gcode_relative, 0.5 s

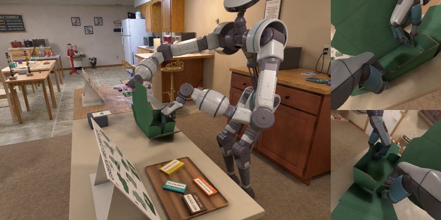R 770 -93 40, 4 1 -100, 7 100 1, 0, tips 22 49 152, 29 65 153, 6 67 154. L 657 73 22, 3 -1 -100, -100 -7 -3, 0, tips 20 -43 154, 26 -62 153, 6 -64 152. Base. Camera 1126 1207 586, -35 -87 -35, -93 38 -2

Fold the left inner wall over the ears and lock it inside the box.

T2 G91 G1 X-2.2 Y2.1 Z3.3 A1.4 B-13.2 C-1.0 S13.4
T2 M100 (thumb) 0.0 8.4 0.2
T2 M100 (index) -1.0 -12.2 1.0
T2 M100 (middle) -0.1 -10.0 0.8
